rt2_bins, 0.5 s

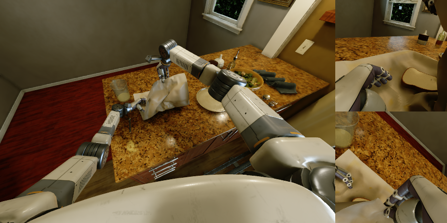R 720 -75 1133, -23 -7 -97, 93 27 -24, 0, tips 15 43 124, 23 51 126, 4 48 126, -13 47 121, -28 49 109. L 673 48 943, -8 -78 -63, -95 25 -20, 87, tips 15 4 124, 21 -97 125, 4 -97 125, -12 -98 122, -28 -99 105. Base. Head -9 53. Camera 120 -12 1596, 60 -9 -80, -16 -99 0

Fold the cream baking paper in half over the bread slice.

0 128 128 128 128 128 128 255 128 128 128 128 128 128 128 128 128 128 128 128 128 128 128 127 131 131 128 128 128 46 132 126 129 128 132 128 128 131 128 128 131 128 128 131 129 128 128 128 128 128
